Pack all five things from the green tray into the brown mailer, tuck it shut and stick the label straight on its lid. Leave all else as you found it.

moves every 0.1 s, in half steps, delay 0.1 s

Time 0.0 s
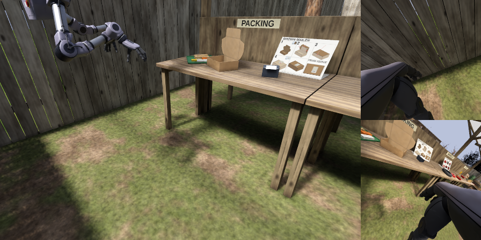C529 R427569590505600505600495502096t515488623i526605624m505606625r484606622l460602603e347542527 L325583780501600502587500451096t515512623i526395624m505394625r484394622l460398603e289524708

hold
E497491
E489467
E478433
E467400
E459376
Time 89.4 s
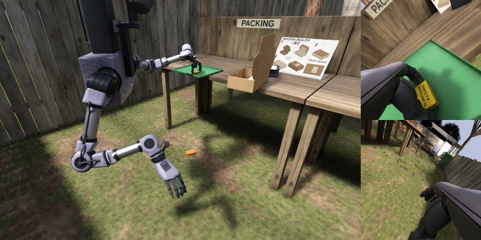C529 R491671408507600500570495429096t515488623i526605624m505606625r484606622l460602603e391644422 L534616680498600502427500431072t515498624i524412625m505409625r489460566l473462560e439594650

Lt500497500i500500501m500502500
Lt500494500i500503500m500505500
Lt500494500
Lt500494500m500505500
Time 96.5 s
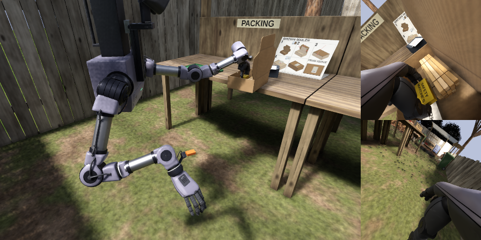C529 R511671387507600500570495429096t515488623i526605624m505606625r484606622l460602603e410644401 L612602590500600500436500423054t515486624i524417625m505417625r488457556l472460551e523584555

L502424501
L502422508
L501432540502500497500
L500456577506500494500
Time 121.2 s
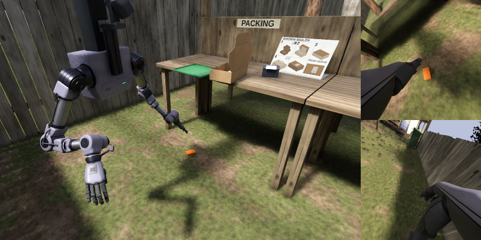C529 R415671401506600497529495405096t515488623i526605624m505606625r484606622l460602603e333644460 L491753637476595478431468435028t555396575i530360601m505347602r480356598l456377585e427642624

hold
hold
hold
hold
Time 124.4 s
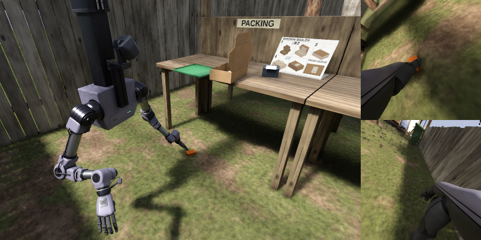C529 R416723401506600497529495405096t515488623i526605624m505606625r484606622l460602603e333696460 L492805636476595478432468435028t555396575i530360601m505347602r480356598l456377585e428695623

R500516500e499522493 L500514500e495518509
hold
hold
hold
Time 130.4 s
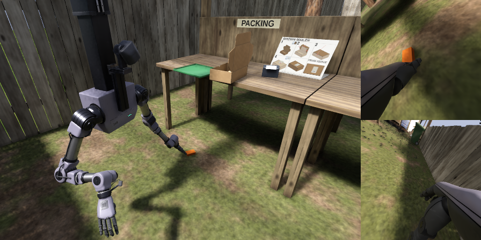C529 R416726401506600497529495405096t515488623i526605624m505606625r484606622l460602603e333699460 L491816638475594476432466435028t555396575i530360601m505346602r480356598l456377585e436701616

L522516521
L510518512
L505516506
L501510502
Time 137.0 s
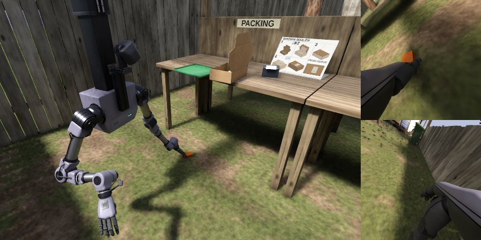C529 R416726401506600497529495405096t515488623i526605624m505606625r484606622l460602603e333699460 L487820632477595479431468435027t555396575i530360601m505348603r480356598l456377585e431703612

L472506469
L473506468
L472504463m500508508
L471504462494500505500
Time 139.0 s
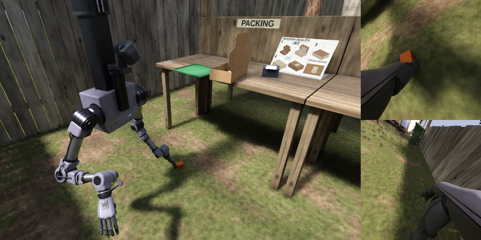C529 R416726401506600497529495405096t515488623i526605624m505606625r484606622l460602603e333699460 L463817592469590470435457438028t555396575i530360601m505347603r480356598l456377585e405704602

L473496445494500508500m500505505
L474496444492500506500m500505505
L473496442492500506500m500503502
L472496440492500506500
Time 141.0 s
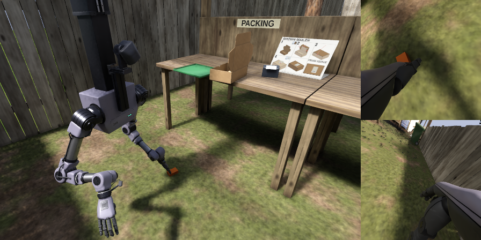C529 R416726401506600497529495405096t515488623i526605624m505606625r484606622l460602603e333699460 L452804566457583465433444451028t555396575i530360601m505347602r480356598l456377585e393702592

L500494510485548497500
L499504508485548494500
L501508507486548493500
L502512512487548490500
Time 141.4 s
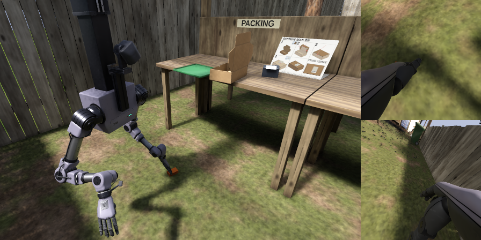C529 R416726401506600497529495405096t515488623i526605624m505606625r484606622l460602603e333699460 L452804569448581473419443485028t555396575i530360601m505347602r480356598l456377585e395702598

L504512515487546487500
L507514518487546485500
L509514521489546483500
L513514523492546481500
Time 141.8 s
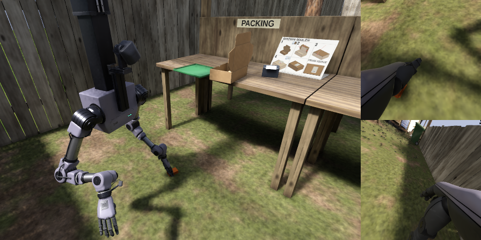C529 R416726401506600497529495405096t515488623i526605624m505606625r484606622l460602603e333699460 L454807573449585483414452519028t555396575i530360601m505347602r480356598l456377585e399702604

L515512524492546478500
L517512527495544475500
L521512532496544473500
L524512535497542471500
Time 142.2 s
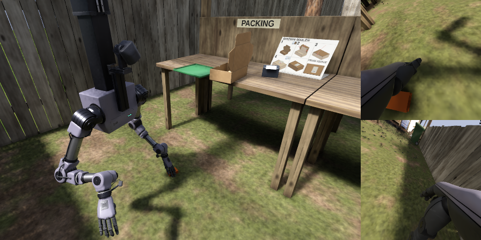C529 R416726401506600497529495405096t515488623i526605624m505606625r484606622l460602603e333699460 L458810579462592495419469549028t555396575i530360601m505347602r480356598l456377585e403701609

L529510538501542470500
L531508541505540468500
L534506542506538466500
L536504543509536467500
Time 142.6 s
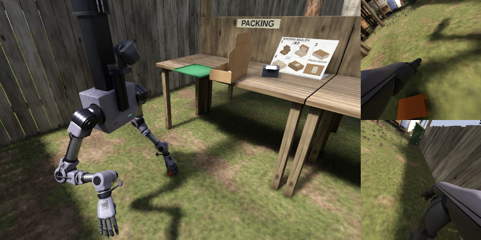C529 R416726401506600497529495405096t515488623i526605624m505606625r484606622l460602603e333699460 L466812588484599505432486572028t555396575i530360601m505347602r480356598l456377585e407700615

L540500545512536467500
L533498537511528473500
L524498527508520481500
L510500512504512489500
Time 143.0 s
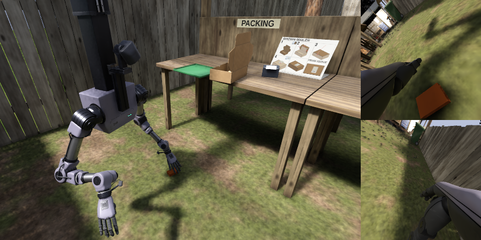C529 R416726401506600497529495405096t515488623i526605624m505606625r484606622l460602603e333699460 L474812596506599512446493584028t555396575i530360601m505347602r480356598l456377585e411698619

L503500503
L500500500
hold
Li500496496
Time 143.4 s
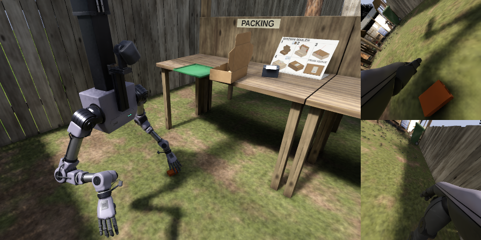C529 R416726401506600497529495405096t515488623i526605624m505606625r484606622l460602603e333699460 L474812596508599513448493585028t555396575i530360601m505347602r480356598l456377585e411698620

Lt506504502i500499499m500501501
Lt521524515i499510510m500509508r501512510l500501501
Lt519554533i497522519m500524517r506556523l506528518
Lt491579544i497530521m500534519r508593498l515568511
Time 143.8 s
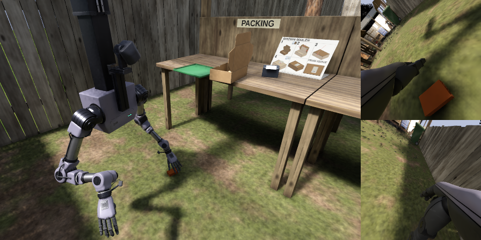C529 R416726401506600497529495405096t515488623i526605624m505606625r484606622l460602603e333699460 L474812596508599513448493585041t575420590i529369610m505358612r482377613l457385593e411698620

Lt447589534i498520512m500532513r507584457l516577479
Lt443564516i498515508m500523506l510550456
Lt465535501
Lt487513497r500501493
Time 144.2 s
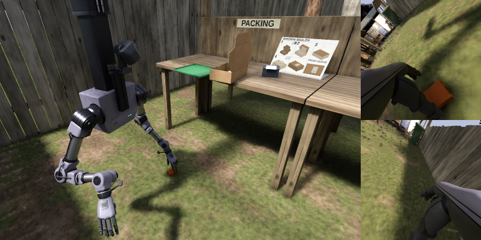C529 R416726401506600497529495405096t515488623i526605624m505606625r484606622l460602603e333699460 L474812596508599513448493585096t521508624i526394624m505393625r489461571l473462563e411698620

Lt494504498m500501500r500499495l500500496
hold
hold
hold
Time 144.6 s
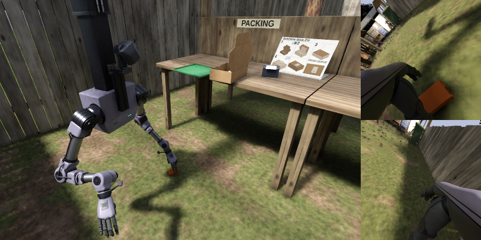C529 R416726401506600497529495405096t515488623i526605624m505606625r484606622l460602603e333699460 L474812596508599513448493585096t515512623i526395624m505394625r489460566l473462559e411698620

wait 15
L500502500t500498501i500501501
L499514498500498500500t500489502i499508501m500504500
L496526498i499512501m500507500
L496532498500498500500i499512500m500510500
L499532498500498500500t500495500i500504500m500510500
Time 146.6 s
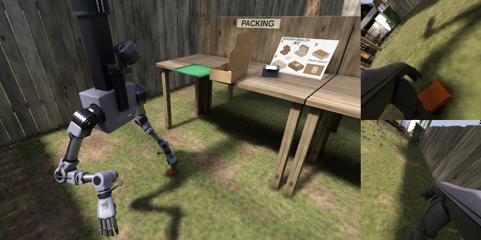C529 R416726401506600497529495405096t515488623i526605624m505606625r484606622l460602603e333699460 L474816596508599513447493584085t515502625i525405625m505399625r489460566l473462559e414700617

L500530500t499496500i500503500m500505500
L500530500t499496500m500505500
L500528500t500496500i500503500m500502500
L500528500t501489500i500506500m500506499r500500497l500500498
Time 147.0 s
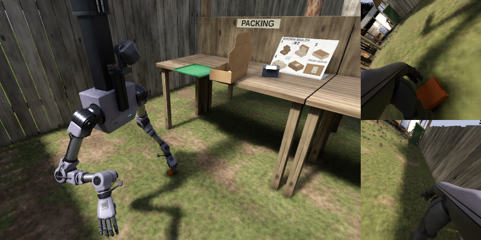C529 R416726401506600497529495405096t515488623i526605624m505606625r484606622l460602603e333699460 L474823596508599513446493584074t515497625i524410625m505408625r489460566l473462559e420703613

L500526500t500499500i500501500m500501500r500501500l500501500
L500520500t500503500i500498500r500500501l500500501
L500512500l500500501
hold
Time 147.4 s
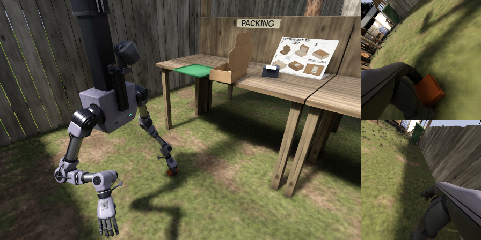C529 R416726401506600497529495405096t515488623i526605624m505606625r484606622l460602603e333699460 L474828596508599513446493584070t515495625i524411625m505410625r489460566l473463559e425704610

hold
hold
hold
hold
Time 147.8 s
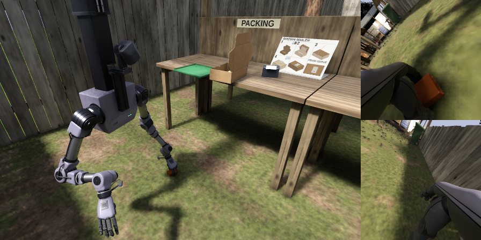C529 R416726401506600497529495405096t515488623i526605624m505606625r484606622l460602603e333699460 L474828596508599513446493584071t515496625i524410625m505410625r489460566l473463559e425704610

Lt500497500i500504500m500503500
Lt500496500i499505500m500505500
Lt500496500i499505500m500505500
Lt500496500i500505500m500505500
Lt500496500i500505500m500505500
Lt500496500i500505500m500505500
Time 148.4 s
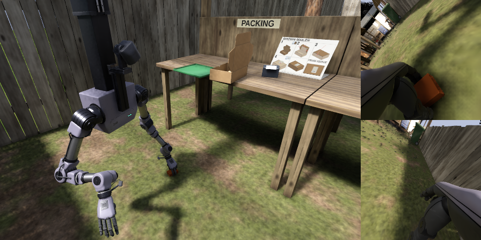C529 R416726401506600497529495405096t515488623i526605624m505606625r484606622l460602603e333699460 L474828596508599513446493584060t515491625i524417625m505416625r489460566l473463559e425704610

Lt500496500i500505500m500505500
Lt500496500i500505500m500505500
Lt500499500i500501500m500501500
Lt500492499i500502500m500503499r500500498l500500499
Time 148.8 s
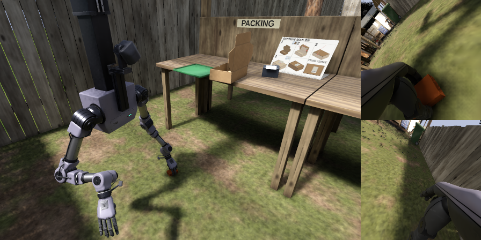C529 R416726401506600497529495405096t515488623i526605624m505606625r484606622l460602603e333699460 L474828596508599513446493584054t515490625i523421625m505421626r489460566l473463559e425704610

Lt501485498i500505499m500505498r500500497l500500497
Lt501482498i499508499m500508498r500500497
Lr500500497l500500497
Lt501483498i499511499m500510498r500500497
Lr500500497l500500498
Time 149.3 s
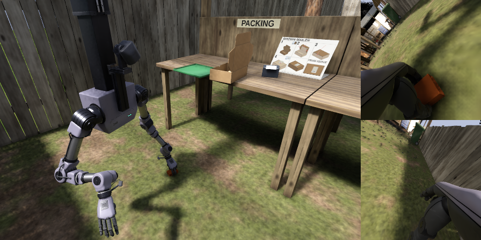C529 R416726401506600497529495405096t515488623i526605624m505606625r484606622l460602603e333699460 L474828596508599513446493584051t515487624i523421625m505421625r489460562l473462556e425704610

Lr500500497l500500498
L500492500
L500474500t501482497r500499497l500499498
L498458501
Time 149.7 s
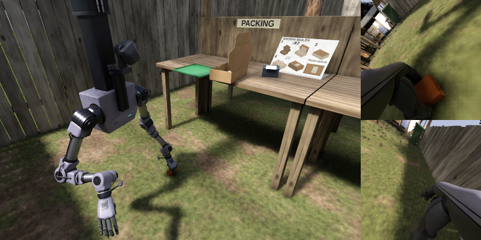C529 R416726401506600497529495405096t515488623i526605624m505606625r484606622l460602603e333699460 L474826596508599513446493584050t515487624i523422625m505422625r489460559l473462554e422703612

L498450501
L498446501t501482498r500499499l500499499
L502446499
L502450499
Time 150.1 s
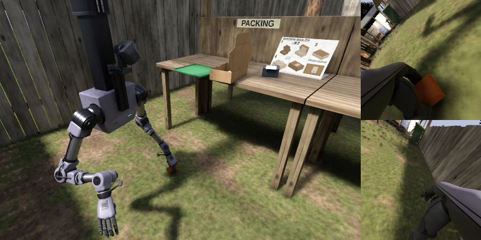C529 R416726401506600497529495405096t515488623i526605624m505606625r484606622l460602603e333699460 L473816596508599513446493584050t515487624i523422625m505422625r488458557l473461552e412699618

L502456499i499509499r500499499l500499499
L500470500
hold
L500498500
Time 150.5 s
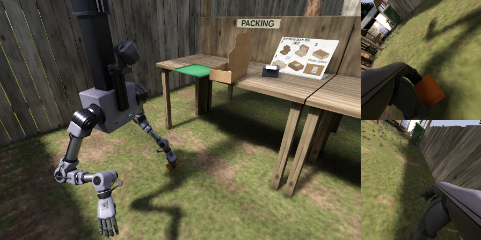C529 R416726401506600497529495405096t515488623i526605624m505606625r484606622l460602603e333699460 L474808596508599513446493584050t515487624i523422625m505422625r488457556l472460551e408696622

hold
hold
R500498500 L500498500
R500490500e500490500 L500490500e500490500
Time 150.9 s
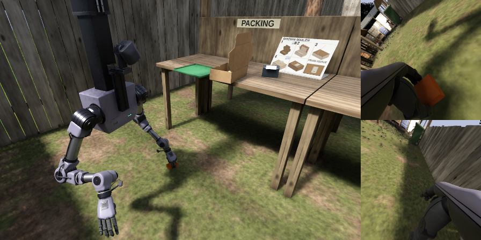C529 R416726401506600497529495405096t515488623i526605624m505606625r484606622l460602603e333699460 L474808596508599513446493584050t515487624i523422625m505422625r488457556l472460551e408696622

R500480500e500480500 L500480500e500480500
R500470500e501468502 L500470500e500468500
R500462500e500462500 L500462500e500462500
R500452500e499456496 L500452500e497456503
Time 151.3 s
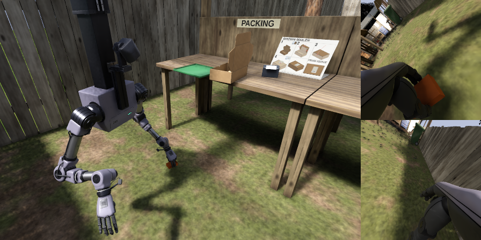C529 R416720401506600497529495405096t515488623i526605624m505606625r484606622l460602603e333693459 L474803596508599513446493584050t515487624i523422625m505422625r488457556l472460551e408690622

R500448500e499456493 L500448500e494454505
R500452500e500456497 L500452500e497456503
R500456500e500458500 L500456500e498458501
R500462500e501460502 L500460500e500460500
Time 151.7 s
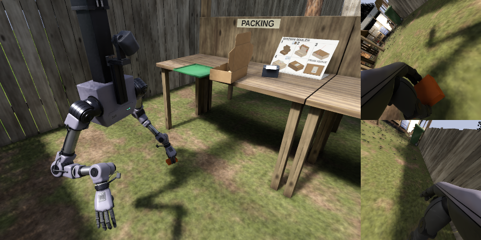C529 R416710401506600497529495405096t515488623i526605624m505606625r484606622l460602603e333684458 L473792596508599513446493584050t515487624i523422625m505422625r488457556l472460551e407680623

R500458500e500458500 L501458502e500458500
R500458500e500458500 L500458500e500458500
R500460500e501460502 L502460499e502460499
R500460500e501460502 L500460500e499460498
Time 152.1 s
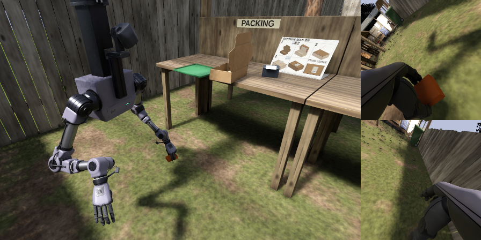C529 R416701401506600497529495405096t515488623i526605624m505606625r484606622l460602603e333674458 L474783596508599513446493584050t515487624i523422625m505422625r488457556l472460551e407671623

R500460500e501460502 L500460500e500460500
R500460500e500460500 L500458500t503482498e498458501
R500462500e501460502 L500460500e500460500
R500460500e501460502 L500460500e500460500
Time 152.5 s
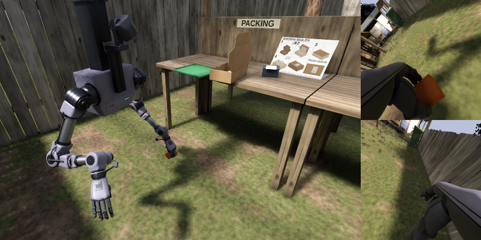C529 R416692401506600497529495405096t515488623i526605624m505606625r484606622l460602603e333666458 L474774596508599513446493584050t516487624i523422625m505422625r488457556l472460551e407662623

R500458500e500458500 L500458500e500458500
R500460500e500458500 L500458500e499458498
R500460500e501460502 L500460500t500482497e500460500
R500458500e501458502 L500458500e500458500
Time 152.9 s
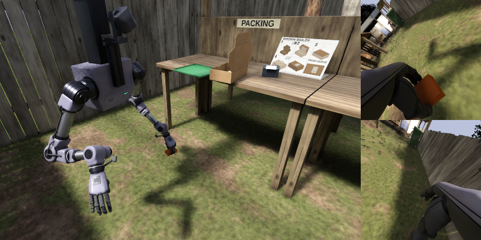C529 R416683401506600497529495405096t515488623i526605624m505606625r484606622l460602603e333657458 L474765596508599513446493584050t516487624i523422626m505422625r488457556l472460551e407653623

R500460500e501460502 L500460500e500460500
R500460500e500460500 L502460499e500460500
R500462500e500460503 L500460500e502460499
R500468500e501460507 L500468500e503462495
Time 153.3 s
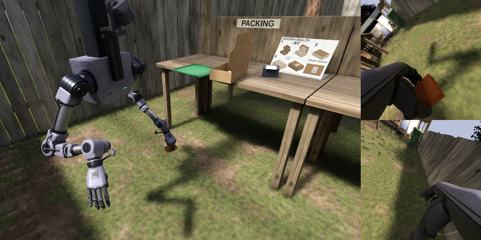C529 R416674401506600497529495405096t515488623i526605624m505606625r484606622l460602603e333648459 L474757596508599513446493584050t515487624i523422626m505422625r488457556l472460551e407645623

R500478500e502470509 L500478500e505472493
R500490500e501484504 L501488502e503486497
R500496500
hold
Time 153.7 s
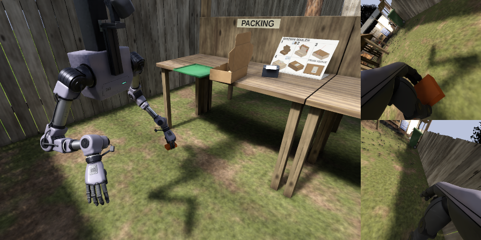C529 R416671400506600497529495405096t515488623i526605624m505606625r484606622l460602603e333644460 L474753596508599513446493584050t515487624i523422626m505422625r488457556l472460551e408641622

hold
hold
hold
E493490
E477466
